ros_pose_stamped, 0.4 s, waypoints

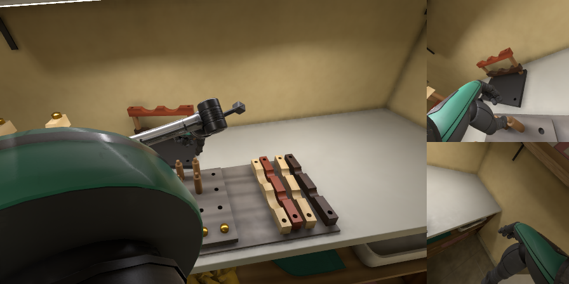R 464 -93 333, 0 0 -100, 100 0 0, 96, tips 15 -12 123, 21 106 124, 4 106 125, -13 107 122, -28 104 102. L 303 546 144, 0 20 -98, 4 -98 -20, 32, tips 15 -24 125, 24 -71 126, 6 -70 125, -10 -40 66, -21 -39 59. Base. Head 56 33. Camera 83 73 520, 44 69 -57, 82 -57 -6
right_pose: {position: {x: 0.4643, y: -0.0927, z: 0.3328}, orientation: {x: -0.707, y: -0.707, z: 0.000, w: 0.001}}
right_gripper: {position: 0.0960}
right_thumb: {thumb_x: 0.0149, thumb_y: -0.0120, thumb_z: 0.1231}
right_index: {index_x: 0.0211, index_y: 0.1056, index_z: 0.1242}
right_middle: {middle_x: 0.0039, middle_y: 0.1063, middle_z: 0.1253}
right_ring: {ring_x: -0.0126, ring_y: 0.1067, ring_z: 0.1216}
right_little: {little_x: -0.0281, little_y: 0.1044, little_z: 0.1022}
left_pose: {position: {x: 0.3033, y: 0.5456, z: 0.1444}, orientation: {x: -0.994, y: -0.021, z: -0.003, w: 0.103}}
left_gripper: {position: 0.0319}
left_thumb: {thumb_x: 0.0151, thumb_y: -0.0235, thumb_z: 0.1245}
left_index: {index_x: 0.0239, index_y: -0.0705, index_z: 0.1256}
left_middle: {middle_x: 0.0057, middle_y: -0.0704, middle_z: 0.1249}
left_ring: {ring_x: -0.0101, ring_y: -0.0403, ring_z: 0.0659}
left_little: {little_x: -0.0210, little_y: -0.0387, little_z: 0.0593}
base: {forward: 0.0000, left: 0.0000, turn_left: 0.000}
head: {pan: 0.969, tilt: 0.570}

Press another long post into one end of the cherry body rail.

right_pose: {position: {x: 0.4644, y: -0.0924, z: 0.3329}, orientation: {x: -0.707, y: -0.707, z: 0.000, w: 0.001}}
left_pose: {position: {x: 0.3008, y: 0.5338, z: 0.1344}, orientation: {x: -0.995, y: -0.025, z: 0.000, w: 0.099}}
left_gripper: {position: 0.0322}
left_thumb: {thumb_x: 0.0152, thumb_y: -0.0233, thumb_z: 0.1245}
left_index: {index_x: 0.0239, index_y: -0.0703, index_z: 0.1256}
left_middle: {middle_x: 0.0057, middle_y: -0.0705, middle_z: 0.1249}
left_ring: {ring_x: -0.0101, ring_y: -0.0403, ring_z: 0.0661}
left_little: {little_x: -0.0215, little_y: -0.0387, little_z: 0.0588}
